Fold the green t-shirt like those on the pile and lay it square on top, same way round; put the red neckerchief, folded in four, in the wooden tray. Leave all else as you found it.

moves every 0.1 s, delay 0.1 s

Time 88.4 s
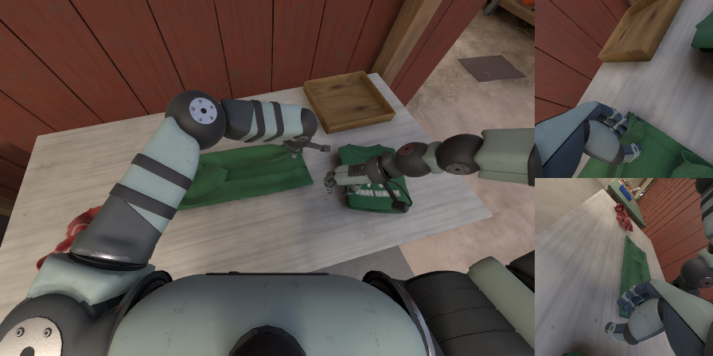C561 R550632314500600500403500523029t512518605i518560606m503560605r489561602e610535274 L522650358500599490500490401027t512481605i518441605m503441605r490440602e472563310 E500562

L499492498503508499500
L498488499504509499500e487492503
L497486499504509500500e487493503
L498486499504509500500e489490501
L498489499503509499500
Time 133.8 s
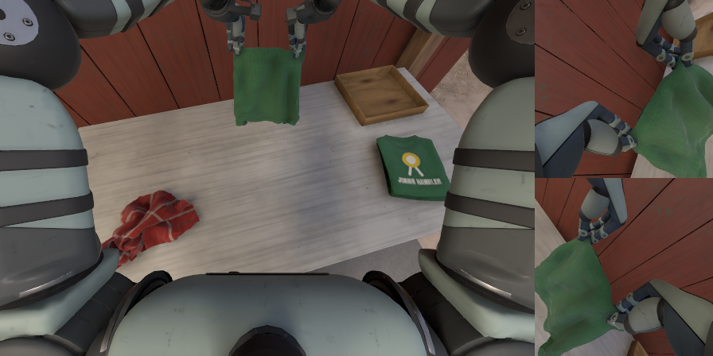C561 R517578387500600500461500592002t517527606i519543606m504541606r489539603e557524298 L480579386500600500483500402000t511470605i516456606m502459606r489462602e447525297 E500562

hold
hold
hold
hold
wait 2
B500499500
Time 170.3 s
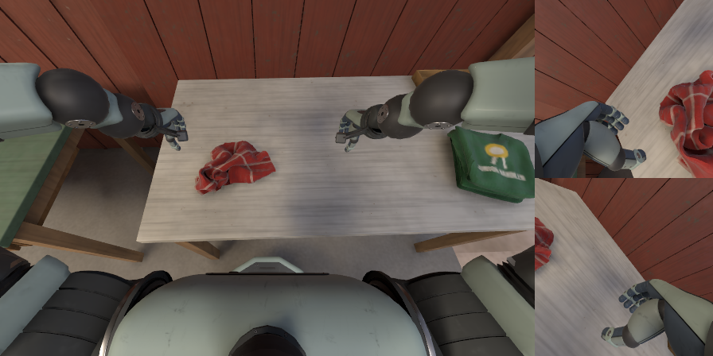C561 R552607340501600500496500600045t513511605i518568605m503568605r489568602e595519277 L443607337500600501503501400045t513489604i518432605m503432605r489432602e400527271 E500562

B498522505
B499516504
B500510502
hold
hold
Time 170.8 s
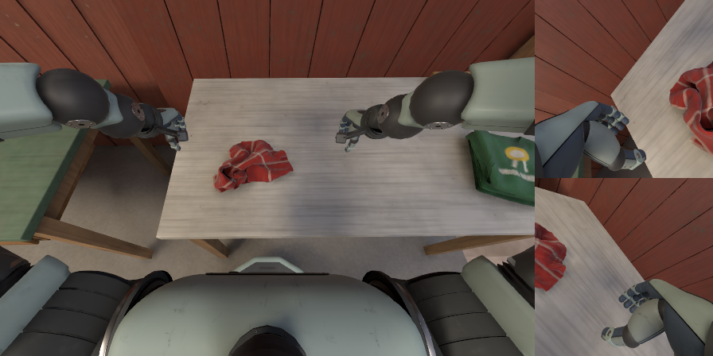C561 R552607340501600501496500600045t513511605i518568605m503568605r489568602e595519277 L443607337500600501503501400045t513489604i518432605m503432605r489432602e400527272 E500562

hold
hold
hold
hold
hold
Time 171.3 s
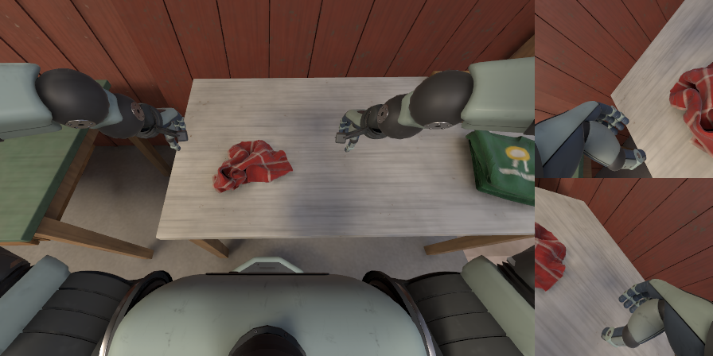C561 R551607340500600500496500600045t513511605i518568605m503568605r489568602e594519277 L443607337500600501503501400045t513489604i518432605m503432605r489432602e399527271 E500562

hold
hold
R499502499500501500500t500504500i500497500m500496500r500496500 L508500504500496500500t500496500i500504500m500503500r500504500
R497505499500502500500t500505500i500495500m500495500r500495500 L516501510500492500500t500494500i500505500m500505500r500505500
R496508500500503500500t500505500m500495500r500495500 L522503514500490500500i500505500r500505500
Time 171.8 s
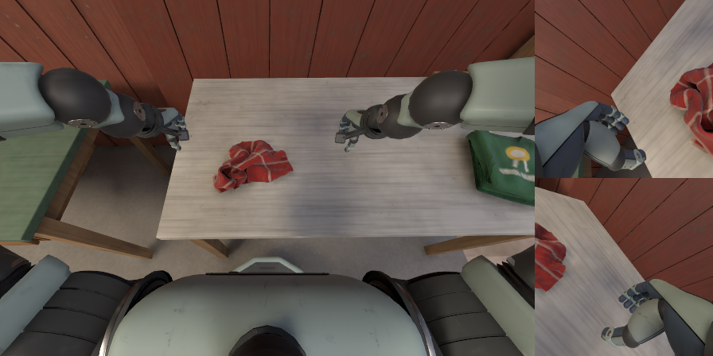C561 R551607340501600500497500600044t513511605i518568605m503568605r489568602e594519277 L444607338500600500506500400044t513489604i518433605m503432605r489432602e402526273 E500562

R496509500500503500500t500505500i500495500m500495500r500496500 L525505516500488500500t500495500i500504500m500505500r500505500
R495510500500503500500t500502500i500498500m500499500 L526508517500486500500i500502500m500501500
R494511499500504500500t500508498i500495499m500497499 L527512517501485500500t500492498i500505499m500502499
R494511499500504501500t500500499i500499500m500499500 L527516517501485500500t500499500i500501500m500501500
R493511500500504501500t500506499i500496499m500497499 L526519518500484499500t500496500i500503500m500502500
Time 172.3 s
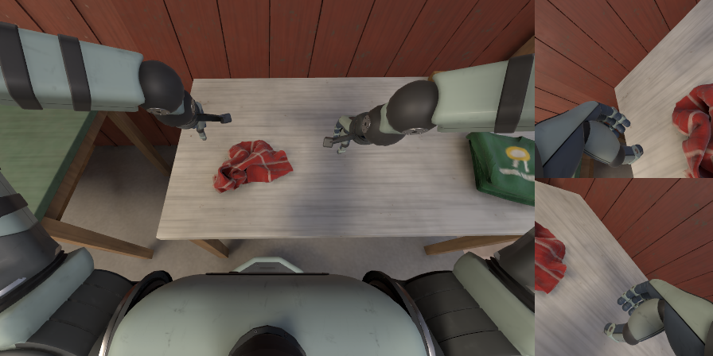C561 R548613340501600500503500600031t513517605i518561605m503562605r490562602e588519283 L457611347499600500529500404030t513482604i518439605m503438605r489439602e424522289 E500562

R493512500500505500500t500498500i500501500m500500501 L524522517500483499500t500503501i500499501m500500501
R493512500500505500500t500499501 L521524516501484500500i500499500m500501500
R493511500500504500500 L518525514501485500500
R494510500500504500500 L516526513500487500500
R494510499500504500500m500500499 L513530511500490500500
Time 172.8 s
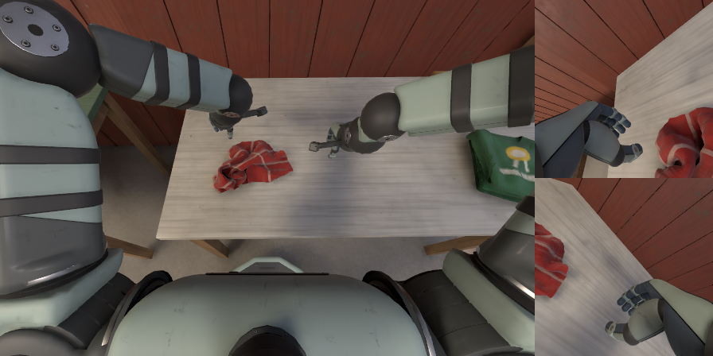C561 R545619340500600500511500599029t513519604i518560605m503561606r490561602e580521290 L469624357500600500557500418029t513481604i518440605m503439605r489439602e448532303 E500562

R494509499500503500500 L510532509501492500500
R494507500500502500500 L507530507501493499500
R496506499500502500500 L505525505501494499500
R498503499 L502514502
L500504500
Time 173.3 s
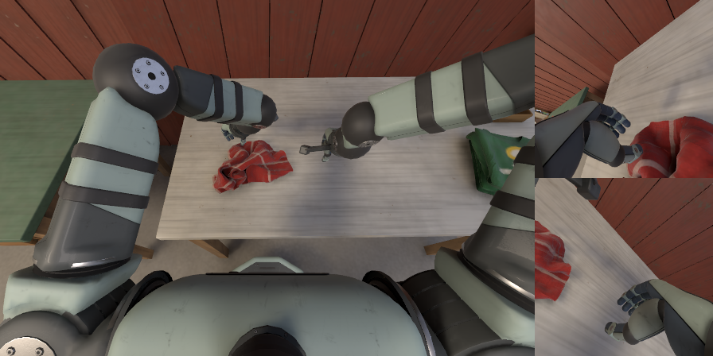C561 R542624341500600500517500599030t513518605i518561605m503561605r490561602e574523294 L474640362500600500569500428030t513482604i518439605m503440605r489439602e460547309 E500562

R499499498 L499499499500500500500
hold
hold
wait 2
R500499500
hold
